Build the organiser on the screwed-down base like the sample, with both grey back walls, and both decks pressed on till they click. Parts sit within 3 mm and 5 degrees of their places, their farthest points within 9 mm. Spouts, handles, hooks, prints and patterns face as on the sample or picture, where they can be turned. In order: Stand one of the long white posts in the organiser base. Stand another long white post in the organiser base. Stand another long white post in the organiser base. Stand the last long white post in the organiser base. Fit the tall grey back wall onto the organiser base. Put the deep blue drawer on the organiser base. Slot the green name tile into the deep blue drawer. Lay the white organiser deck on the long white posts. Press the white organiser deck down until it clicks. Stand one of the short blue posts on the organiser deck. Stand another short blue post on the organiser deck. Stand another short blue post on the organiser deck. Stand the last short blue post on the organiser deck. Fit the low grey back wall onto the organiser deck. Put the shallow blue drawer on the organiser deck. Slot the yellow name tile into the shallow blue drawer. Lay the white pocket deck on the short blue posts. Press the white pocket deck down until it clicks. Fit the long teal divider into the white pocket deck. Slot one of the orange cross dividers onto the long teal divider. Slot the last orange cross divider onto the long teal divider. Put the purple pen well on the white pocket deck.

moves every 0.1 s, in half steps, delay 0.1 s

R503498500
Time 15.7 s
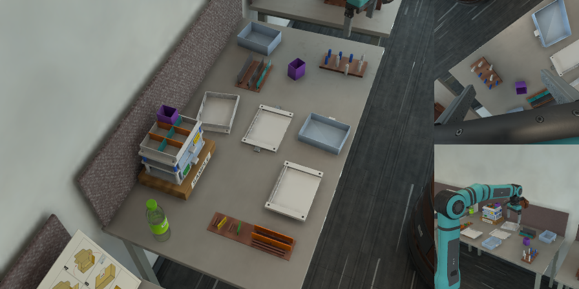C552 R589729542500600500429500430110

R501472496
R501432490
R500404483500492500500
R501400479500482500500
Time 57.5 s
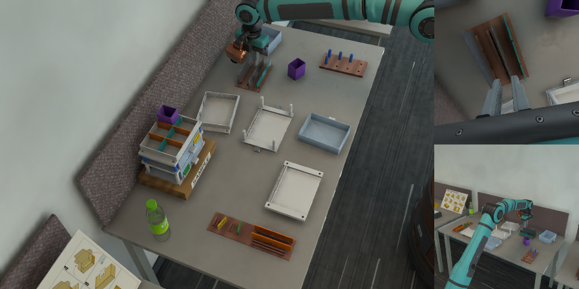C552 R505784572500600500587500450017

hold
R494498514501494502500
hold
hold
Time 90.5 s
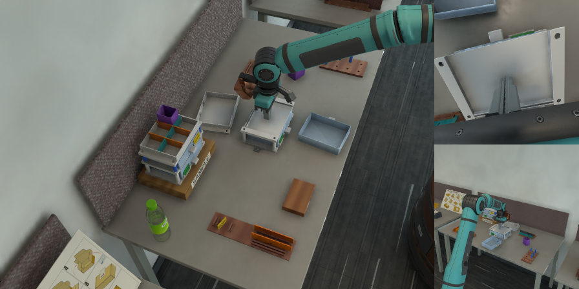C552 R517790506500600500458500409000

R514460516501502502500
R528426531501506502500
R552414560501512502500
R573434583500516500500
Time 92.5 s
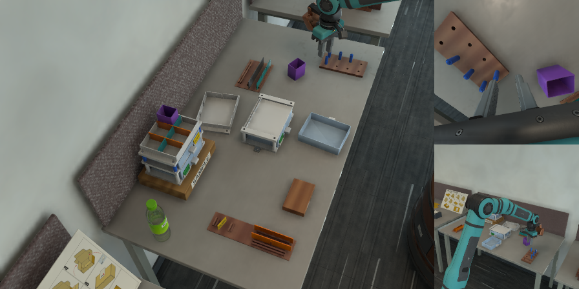C552 R577787581499600500419499441030

hold
hold
hold
hold
R500516497
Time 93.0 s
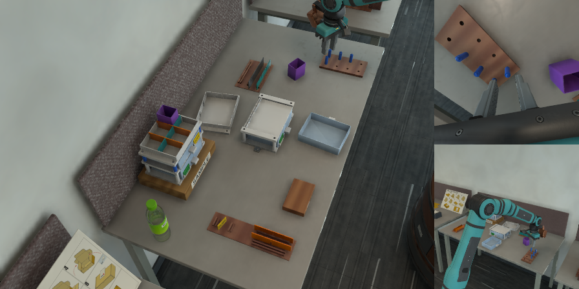C552 R579788582499600500418500442030

R498538496501500498500
R500566497
R500580497
R501566498
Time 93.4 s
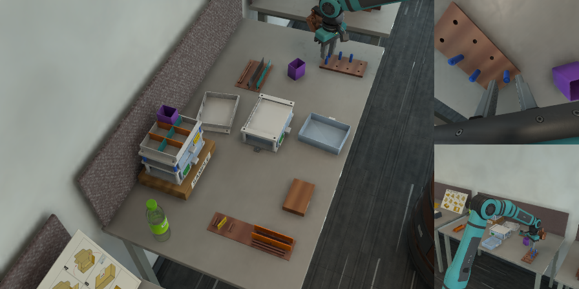C552 R578796582500600501418501442030

R501538498
hold
hold
hold
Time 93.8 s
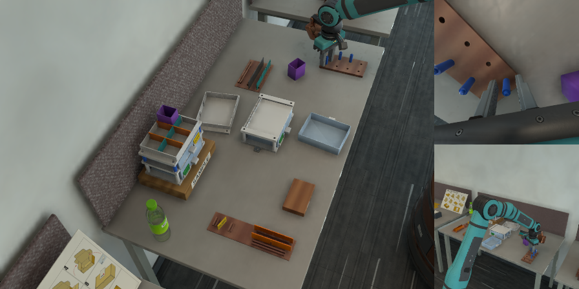C552 R578801582500600501418501442030

R502500501500500500470
hold
hold
hold
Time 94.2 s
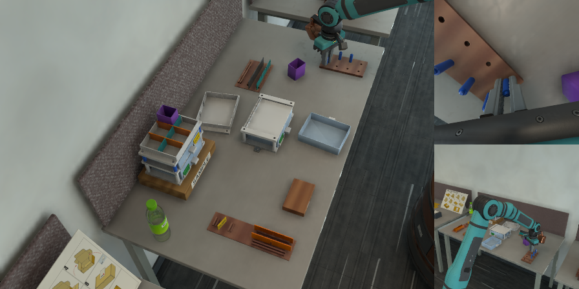C552 R578802582500600501418501442010

R501492498
R501464498
R496434495
R479416475
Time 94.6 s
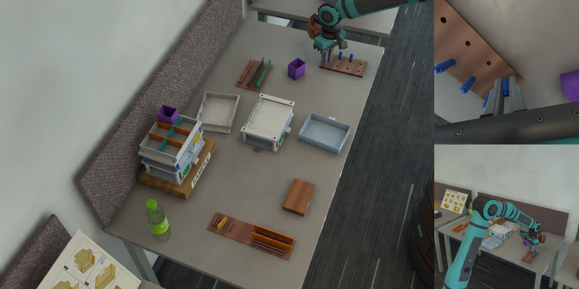C552 R578798582500600501418501442010

R456418452
R434432427
R422448413
R415458406
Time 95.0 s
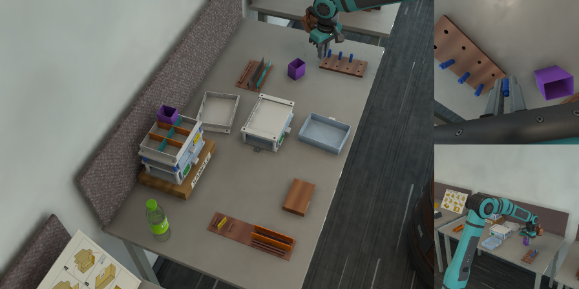C552 R569786572500600501418501442010

R413466402
R411468400
R411472400
R411472400
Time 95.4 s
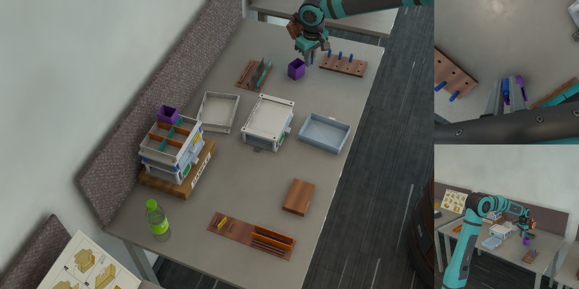C552 R554781556501600501418501442010

R411476400
R410476399
R410480399
R410486399
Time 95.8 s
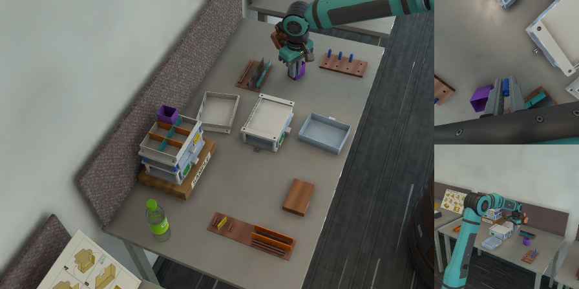C552 R539777540501600501418501442010

R410492399
R410498399
R410502399
R410506399
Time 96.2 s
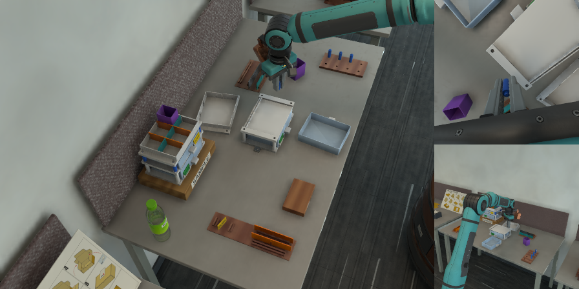C552 R524777523501600501418501442010

R410510399499500502500
R410514399
R411518400
R411518400
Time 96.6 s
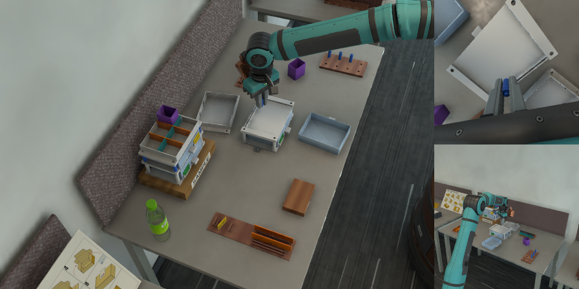C552 R509780507500600501418501442010

R418518405
R441514431
hold
hold
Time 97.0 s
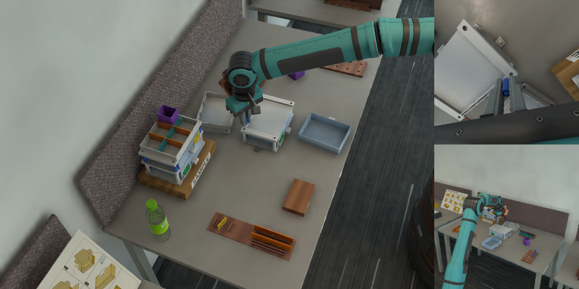C552 R497783494500600501418501442010

R500496497
hold
hold
hold
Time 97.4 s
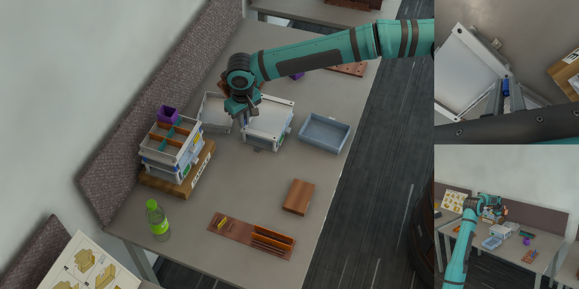C552 R497783494500600500418500442010

R503508500
R503518500499500502500
R503526500
R503526500
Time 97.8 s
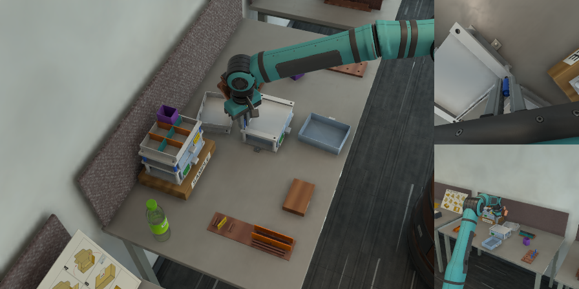C552 R497786494500600500418500442010

R503526500
R503528500
R502526501
hold
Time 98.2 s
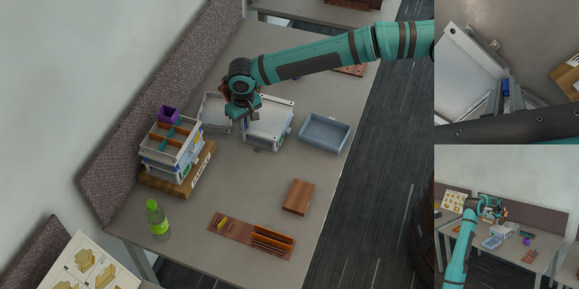C552 R497787494499600500418499442010

hold
hold
R503512500
R503502500500500500520
R503500500
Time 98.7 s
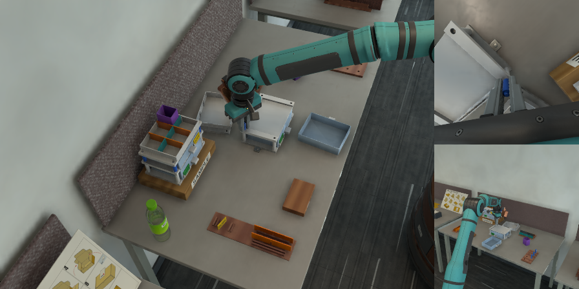C552 R497788494500600500418500442021

hold
hold
R503488502
R502448501
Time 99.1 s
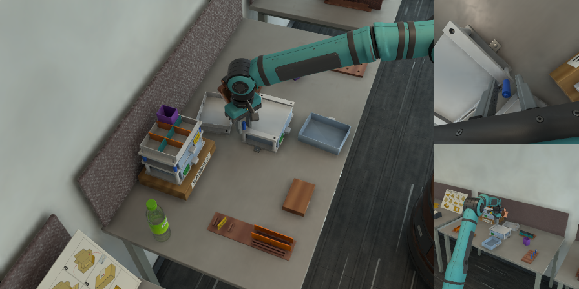C552 R497788494500600500418500442030

R507406505
R526386526
R551398553
R574432582
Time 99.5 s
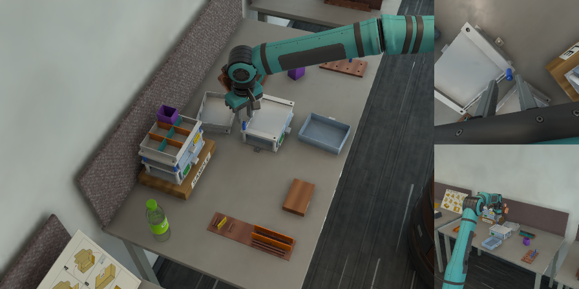C552 R500773497499600500418499442030

R589464600
R597488608
R599500609
R599506609
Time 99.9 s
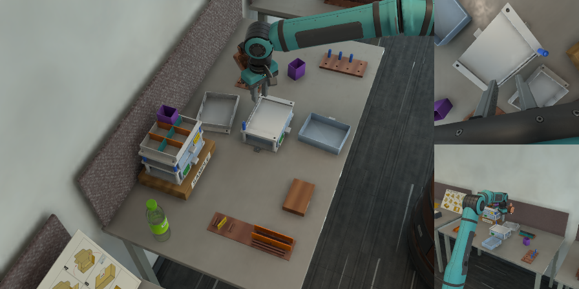C552 R515769514499600500418499442030

R601508610
R599510612
R602512612
R601514611
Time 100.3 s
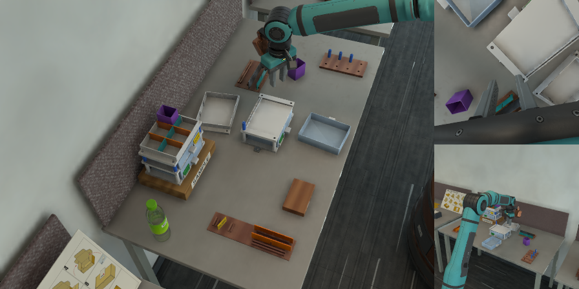C552 R531771532499600500418499442030

R601516611
R599518609
R598520611
R599524609
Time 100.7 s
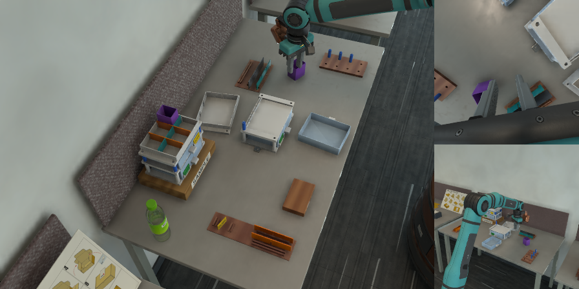C552 R547775551499600500418499442030

R599524609
R599526609
R599528609
R597530608
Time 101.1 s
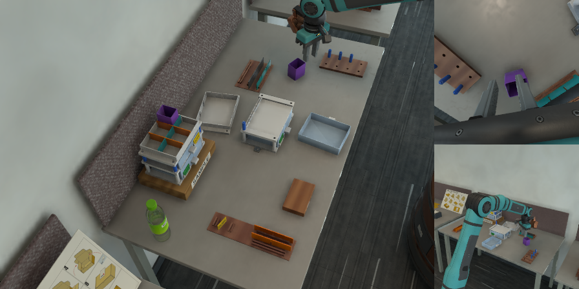C552 R563780569499600500418499442030

R597532608
R597534608
R592534602
R566526573
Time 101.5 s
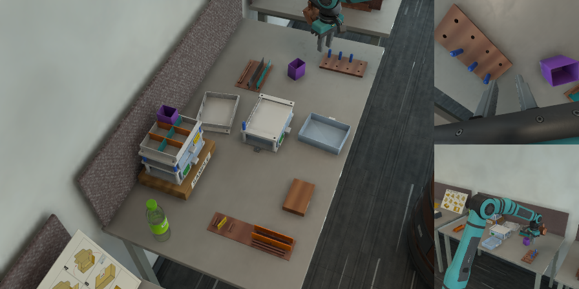C552 R578786587499600500418499442030

R537512538
hold
R503498502
hold
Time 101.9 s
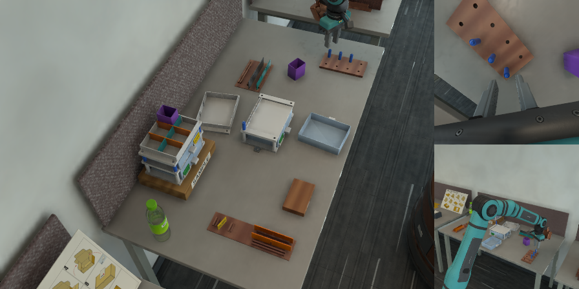C552 R583787592499600500418499442030

hold
hold
hold
R500498497
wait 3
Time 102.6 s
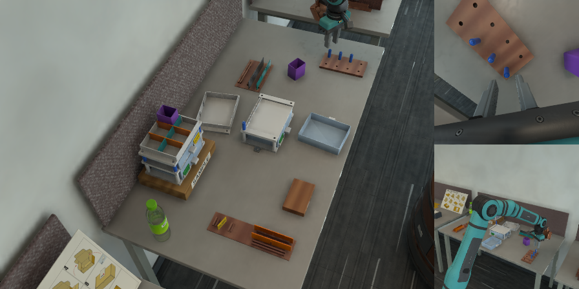C552 R583788592499600500418500442030

R501516498501500498500
R501538498
R501566498
R501578498
R501564498
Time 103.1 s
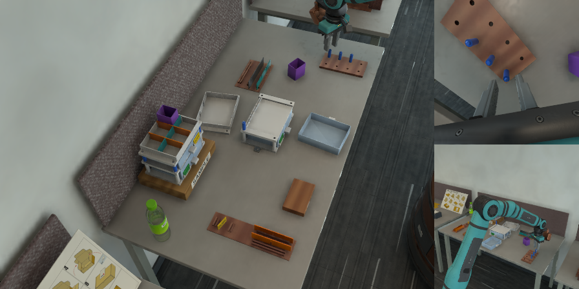C552 R583795591500600500418501442030

R501538498
hold
hold
hold
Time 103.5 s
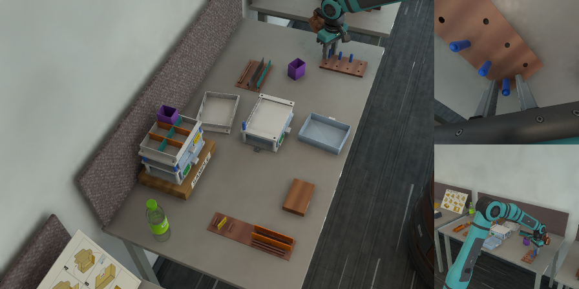C552 R583802591500600500418501442030

R501498498500500500470
hold
hold
hold
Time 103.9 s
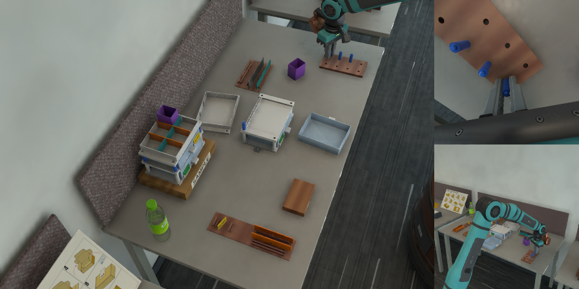C552 R583802591500600500418501442010

R501480498
R501448498
R492422484
R475414455
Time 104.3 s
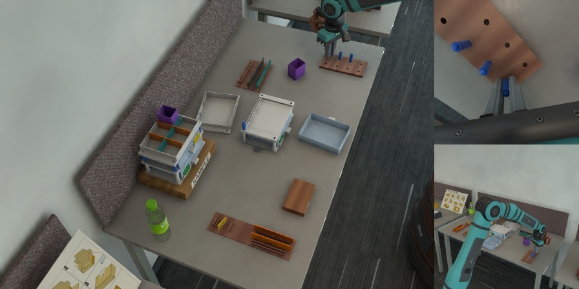C552 R583797591500600500418501442010

R458426424
R444442399
R437456385
R433466379
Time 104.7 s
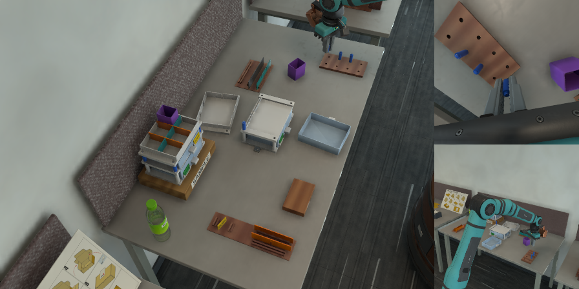C552 R576786579501600501418501442010

R435468378
R435472378
R433474377
R432476378
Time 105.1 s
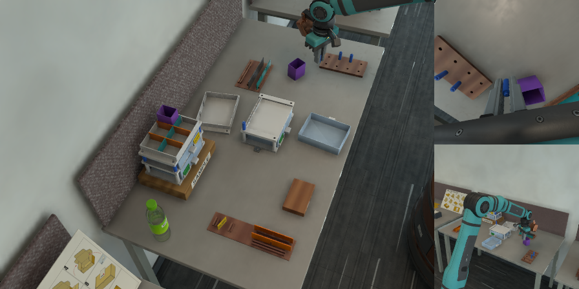C552 R564781559501600501418501442010

R432476378
R433478377
R433482377
R433488377
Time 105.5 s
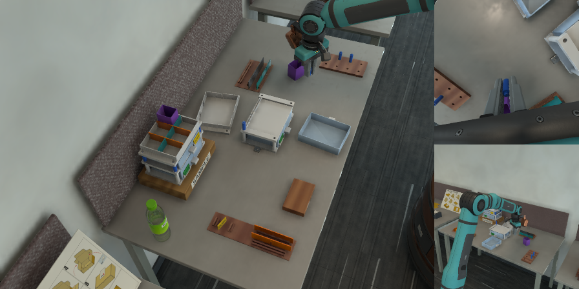C552 R553778539501600501418501442010

R433492377
R433498377
R431502375
R431506375
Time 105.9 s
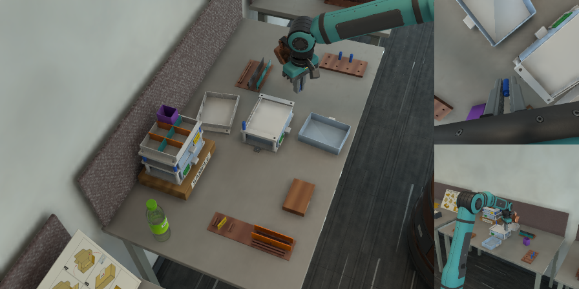C552 R541777518501600501418501442010

R433510377
R433514377
R435518378499500502500
R433520377
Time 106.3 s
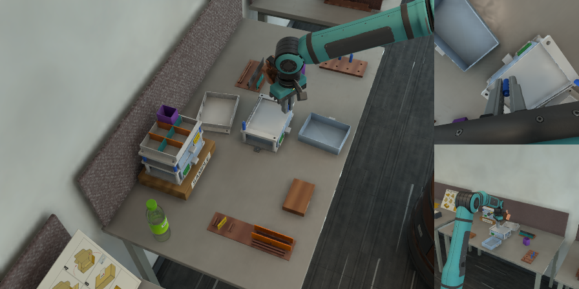C552 R530779498501600501418501442010

R444518399
R465510436
hold
hold
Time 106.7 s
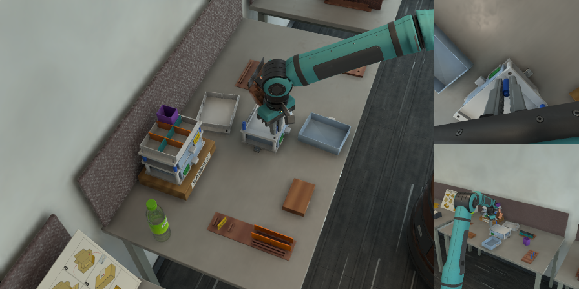C552 R521783483501600501418501442010

hold
R503496500
hold
hold
R504496501
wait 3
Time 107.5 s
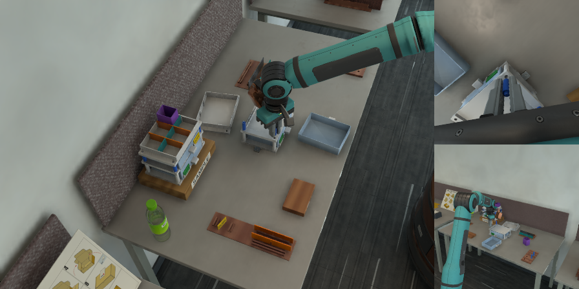C552 R521782482500600500418500442010

R503508502
R503520502
R503526502
R502526501
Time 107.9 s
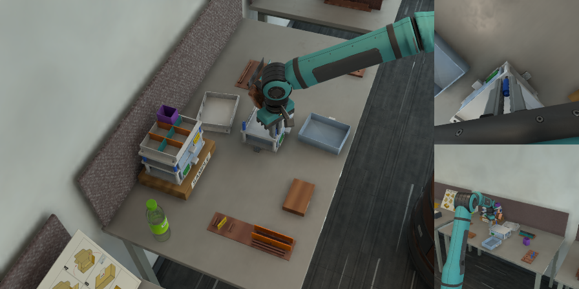C552 R521785483500600500418500442010

R502528501
R502530501
R502526501
hold
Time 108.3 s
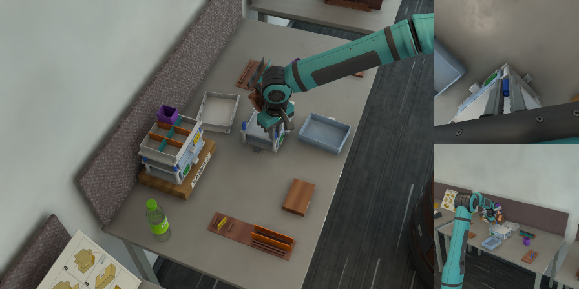C552 R521787482500600500418500442010

hold
R502512501
R502502501500500500520
R502498501
hold
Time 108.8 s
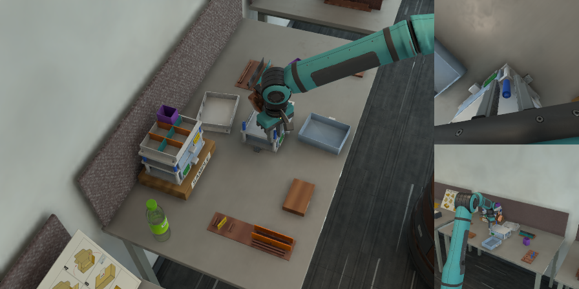C552 R521788483500600500418500442030

hold
R504484501
R504448501
R507408505
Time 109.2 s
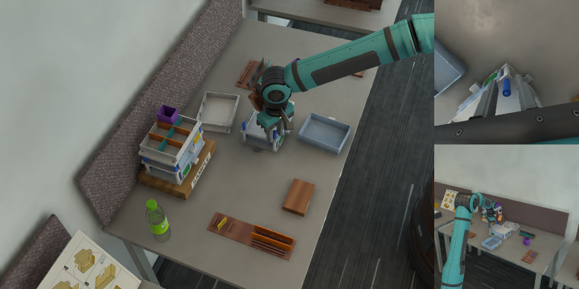C552 R521786483500600500418500442030

R520390527
R541400556500498500500
R559434586500496500500
R573464604500494500500
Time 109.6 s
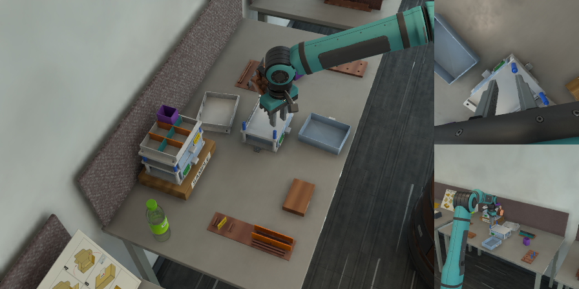C552 R526770490500600500419500442030

R580486615500494500500
R584498619500494500500
R584504618500494500500
R584508617501494498500
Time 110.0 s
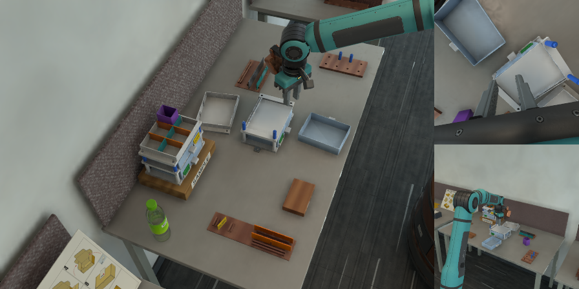C552 R539769509500600499421499439030

R583512618501494498500
R584512620
R584516619500494500500
R584516618502494501500
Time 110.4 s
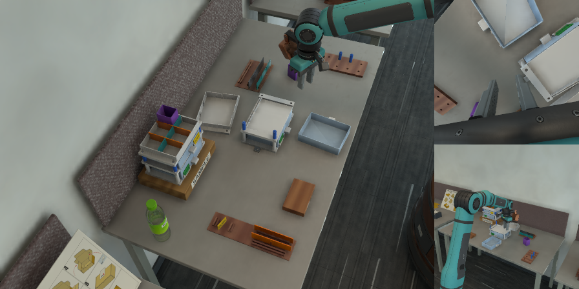C552 R553772529500600499423500436030

R583518619502494501500
R584520618503494500500
R583524619
R582526616501494498500
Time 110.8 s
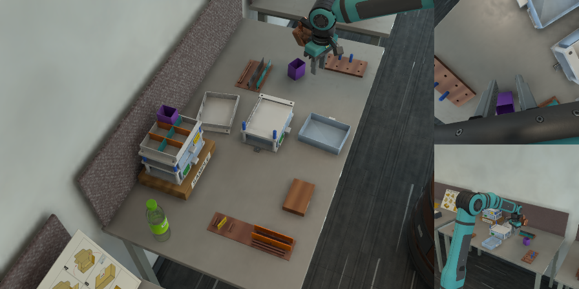C552 R566776548500600500425500434030

R582526615
R581528616500494500500
R582530615500494500500
R581534616501494501500
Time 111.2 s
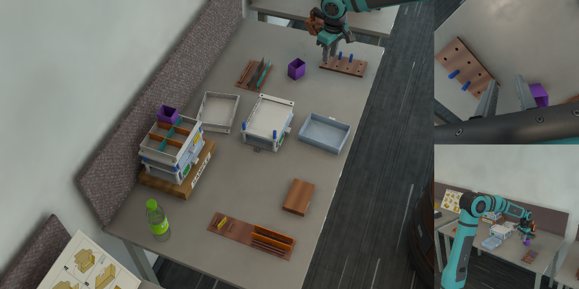C552 R579781568500600499427499432030

R581536615503494500500
R576534609
R555524579501496499500
R531512542
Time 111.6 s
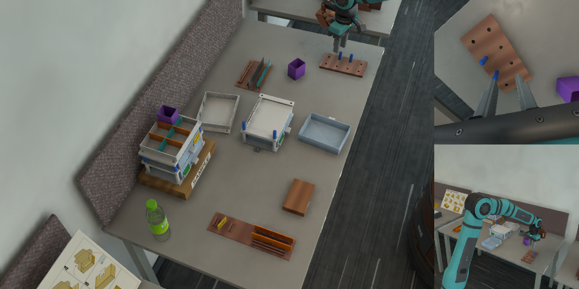C552 R591787585500600500429500430030

hold
hold
hold
hold
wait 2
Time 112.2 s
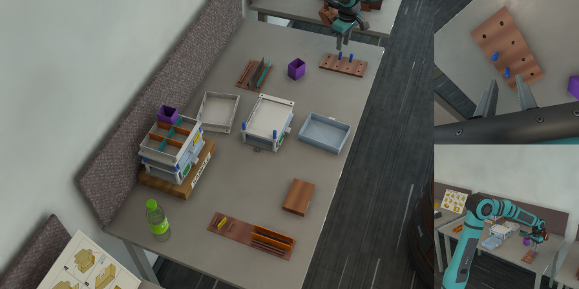C552 R593787587500600500430500429030

R499498499
hold
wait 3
R501518499
R501538499
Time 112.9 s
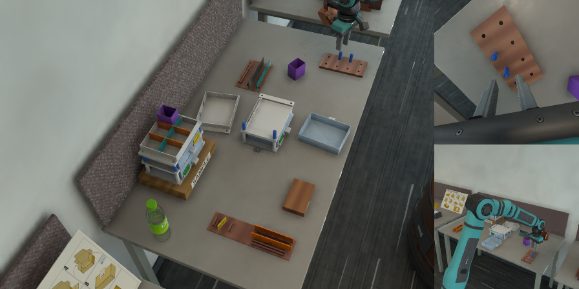C552 R592787587500600500430500429030

R501566499
R501578499
R501566499
R501540499
